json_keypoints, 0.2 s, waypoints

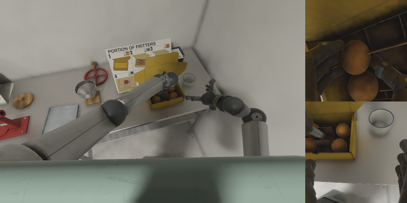R 532 -261 998, 70 29 -65, 35 -94 -5, 126, tips 0 -76 145, 23 74 147, 0 74 147, -23 74 147. L 637 -36 878, 32 30 -90, -15 -92 -36, 45, tips 0 31 145, 23 -27 146, 0 -32 147, -23 -27 146. Base. Camera 122 -4 1615, 51 -1 -86, -2 -100 0
{"right": {"points": [447.5, -296.5, 1076.2, 506.6, -193.0, 1001.9, 557.2, -329.8, 995.0], "thumb": [0.0, -75.7, 144.8], "index": [23.0, 73.6, 146.7], "middle": [0.0, 73.6, 146.7], "ring": [-23.0, 73.6, 146.7]}, "left": {"points": [598.5, -71.7, 986.0, 632.0, -65.5, 866.4, 641.6, -5.7, 889.8], "thumb": [0.0, 30.9, 145.0], "index": [23.0, -26.8, 146.5], "middle": [0.0, -31.7, 147.1], "ring": [-23.0, -26.7, 146.2]}, "base": [0.0, 0.0, 0.000]}

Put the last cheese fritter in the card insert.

{"right": {"points": [447.6, -296.4, 1076.3, 506.5, -192.8, 1001.9, 557.2, -329.7, 995.0], "thumb": [0.0, -75.3, 145.1]}, "left": {"points": [597.6, -71.7, 980.9, 632.4, -58.8, 864.1, 639.7, -13.0, 881.9], "thumb": [0.0, 27.9, 144.4], "index": [23.0, -26.8, 146.4], "middle": [0.0, -27.1, 146.2], "ring": [-23.0, -26.8, 146.2]}}
